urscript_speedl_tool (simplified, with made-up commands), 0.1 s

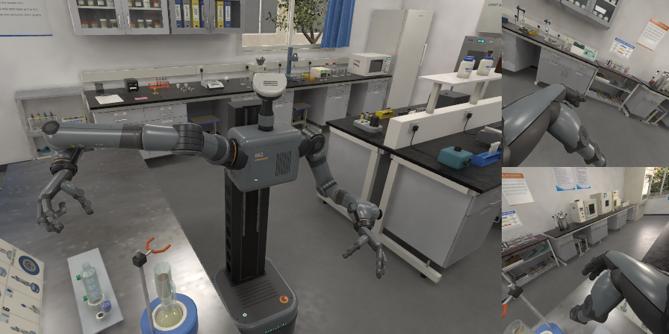R -446 490 636, 61 70 -37, -52 1 -85, 65, tips 17 6 124, 27 87 125, 6 88 125, -13 40 66. L 404 767 775, -56 51 -65, -75 1 66, 96, tips 17 13 122, 29 -106 123, 6 -107 125, -18 -107 121. Base. Camera 887, 1 46 89, 100 -3 0

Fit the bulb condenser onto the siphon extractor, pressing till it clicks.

right: speedl(in_tool([-0.147, 0.043, 0.170, 0.35, -0.07, -0.31]), a=5)
right: rq_move(83)
right: set_thumb([0.000, 0.000, 0.000])
right: set_index([0.000, 0.000, 0.000])
right: set_middle([0.000, 0.000, 0.000])
right: set_ring([0.000, 0.000, 0.000])
left: speedl(in_tool([0.000, 0.000, 0.000, 0.00, 0.00, 0.00]), a=5)
left: rq_move(0)
left: set_thumb([0.000, 0.000, 0.000])
left: set_index([0.000, 0.000, 0.000])
left: set_middle([0.000, 0.000, 0.000])
left: set_ring([0.000, 0.000, 0.000])
set_base([0.000, 0.000, 0.00])
